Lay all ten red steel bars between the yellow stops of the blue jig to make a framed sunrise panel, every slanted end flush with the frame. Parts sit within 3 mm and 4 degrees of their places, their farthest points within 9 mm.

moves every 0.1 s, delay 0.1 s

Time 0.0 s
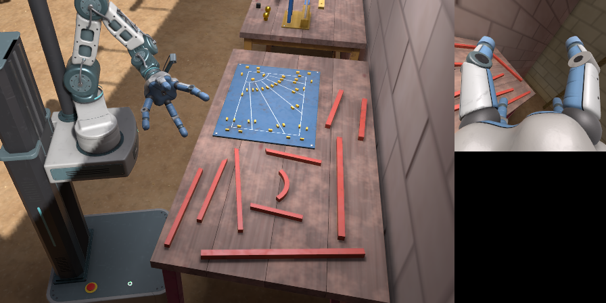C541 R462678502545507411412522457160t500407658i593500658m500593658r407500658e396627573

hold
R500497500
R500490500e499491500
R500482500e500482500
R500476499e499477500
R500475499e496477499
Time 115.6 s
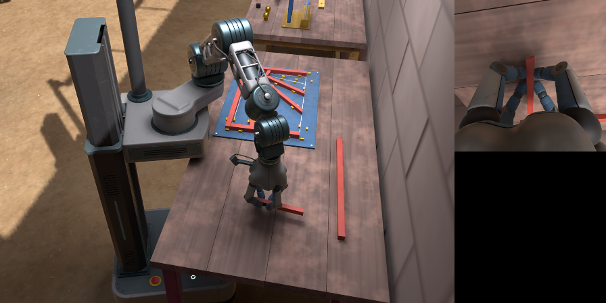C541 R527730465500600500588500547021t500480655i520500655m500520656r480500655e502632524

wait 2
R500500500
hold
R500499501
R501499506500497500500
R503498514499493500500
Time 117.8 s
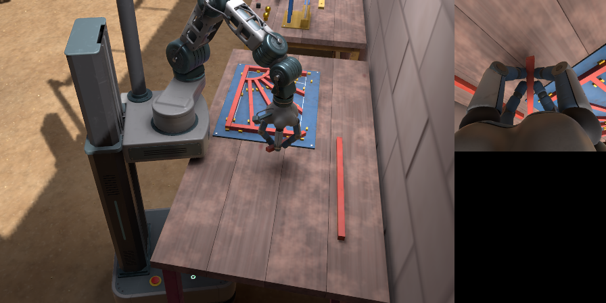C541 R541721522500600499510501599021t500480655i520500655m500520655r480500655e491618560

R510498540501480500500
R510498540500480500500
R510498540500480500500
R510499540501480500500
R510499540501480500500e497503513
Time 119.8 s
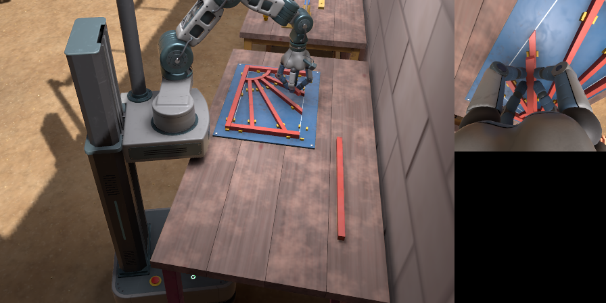C541 R562722606500600500402500521021t500480655i520500655m500520655r480500655e499626592

R510504540500481500500i475499485r526499484e510517519
R509504541501480499500i475499484r526499483e513516519
R510505540501480499500i475499484r526499483
R511505539501480500500i475499485r526499484
R510505538501481500500i475498485r526498484
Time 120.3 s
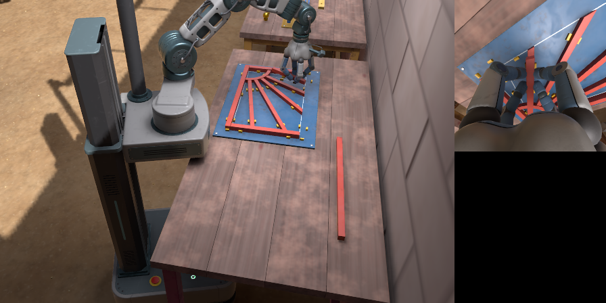C541 R567725627500600500401500485021t500480655i520500655m500520655r480500655e506634602

R507506529501485500500i475498485r526498484
R505506519500490499500i475498485r526498484
R503505511500494499500i475498485r526498484
R502505508501497500500i475498485r526498484
R501504504501498500500i475498485r526498484
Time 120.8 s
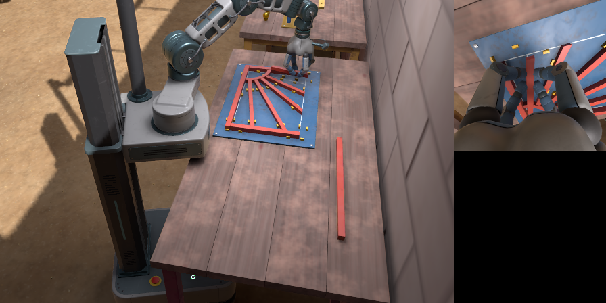C541 R570727639500600499406500465021t500480655i520500655m500520655r480500655e509638607

Ri475498485r526498484
R500499499500500500500i475498485r526498484
Ri475498485r526498484
Ri475498485r526498484
R499503500i475498485r526498484
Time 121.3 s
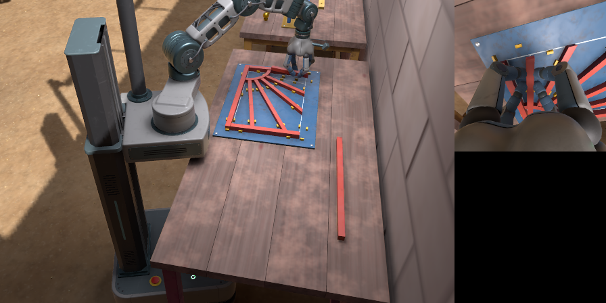C541 R570728640500600500407500464021t500480655i520500655m500520655r480500655e510639607

R498510500500500501500i475498485r526498484
R498515500i475498485r526498484
R499515499i475498485r526498484
R498512500i475498485r526498484
R498509501i475498485r526498484
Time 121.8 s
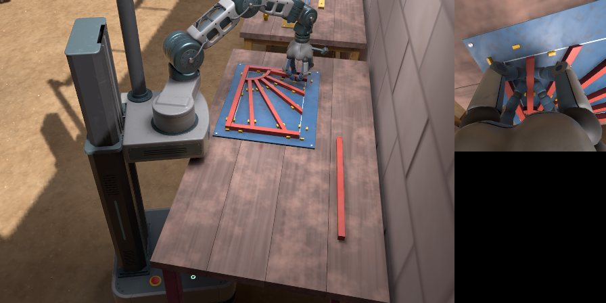C541 R569734640499600500407499464021t500480655i520500655m500520655r480500655e511641608

R498506501i475498485r526498484
R499504500i475498485r526498484
R499503500i475498485r526498484
Ri475498485r526498484
Ri475498485r526498484
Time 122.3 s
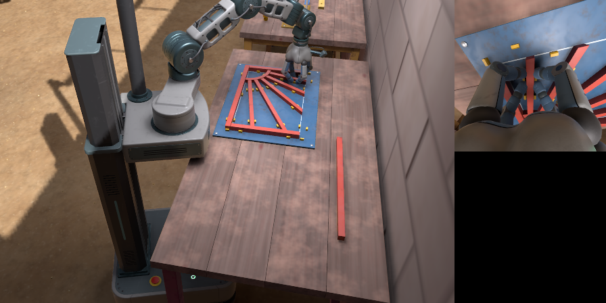C541 R569736640500600500407500464021t500480655i520500655m500520655r480500655e511642608

Ri475498485r526498484
Ri475498485r526498484
R500501499i475498485r526498484
R500497499i475498485r526498484
R499492499i475498485r526498484
R499486500i475498485r526498484
R500483500i475498485r526498484
R501486500i475498485r526498484
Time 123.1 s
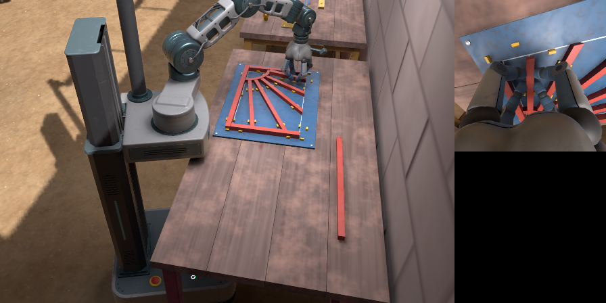C541 R568733640500600500407500464021t500480655i520500655m500520655r480500655e511640608

R500491500i475498485r526498484
R500495500i475497485r526498484
Ri475497485r526497484
Ri475497485r526497484
Ri475497485r526497484
Ri475497485r526497484
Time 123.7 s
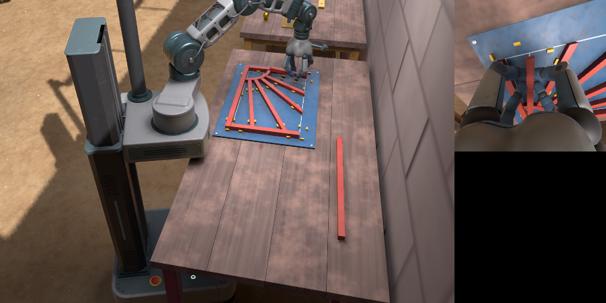C541 R569729640499600500407499464021t500480655i520500655m500520655r480500655e510639607

R500502500i475497485r526497484
R501507500501500501500i475497485r527497484
R501511500i475497485r527497484
R501512500i475497485r527497484
R499511500i475497485r527497483
R498510500i475497485r527497483
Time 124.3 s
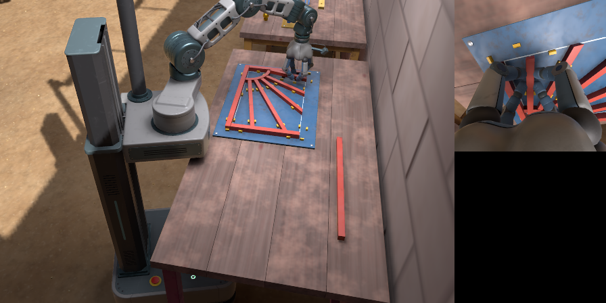C541 R569733640499600501407499464021t500480655i520500655m500520655r480500655e512640607

R498507500i475497485r527497483
R499504501i475497485r527497483
R499503501i475497485r527497483
Ri475497485r527497483
Ri475497485r527497483
Ri475497485r527497483
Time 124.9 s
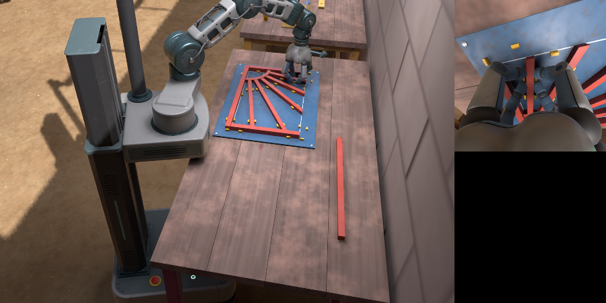C541 R569736640499600501407499464021t500480655i520500655m500520655r480500655e512641608

Ri475497485r527497483
R500500500500500500500i475497485r527497483
Ri475497485r527497483
Ri475497485r527497483
Ri475497485r527497483
R500500500i475497485r527497483
Ri475497485r527497483
Ri475497485r527497483
R500500500i475497485r527497483
Rt500514493i476497486m500474484r526497484
R499501500t500507497i488498494m500487493r513498493
R499502501t500499500i501500500m500501500r499500500
R498502501t500498500i502500500m500502500r498500500
Rt500497500i503500500m500503500r497500500
hold
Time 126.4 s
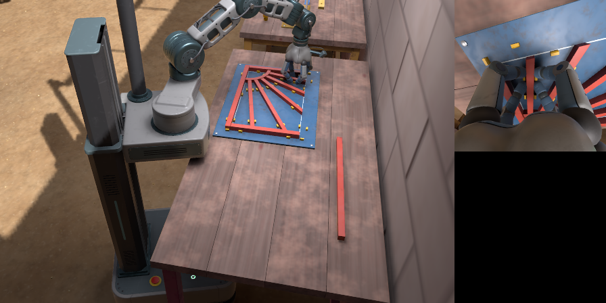C541 R568736640499600501407500464025t500478655i522500655m500522656r478500656e512641608

R499501500500499501500t500498500i502500500
Rr499500500
Rt500499500i501500500
R500500500
R500499500
R500498500
